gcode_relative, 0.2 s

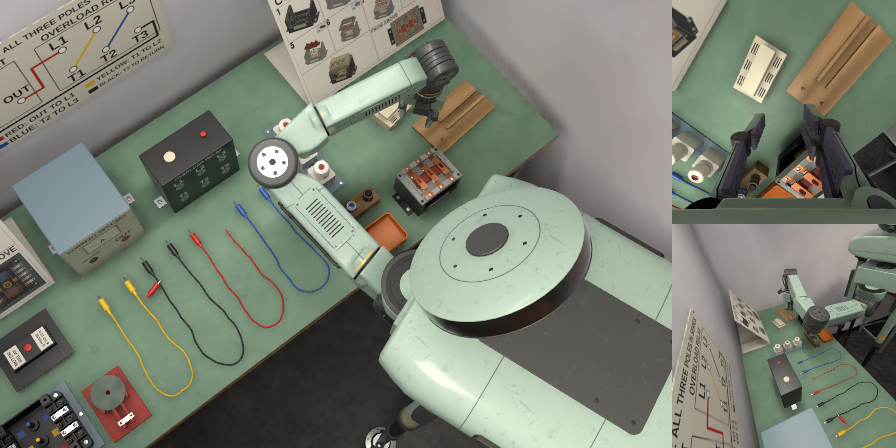R 438 -402 123, 8 -7 -99, -93 -37 -4, 48. Base. Camera 180 390 1623, 17 -30 -94, -84 -54 2

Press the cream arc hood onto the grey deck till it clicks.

G91 G1 X31.1 Y-16.8 Z-1.5 A2.0 B1.7 C-12.5 S48.4
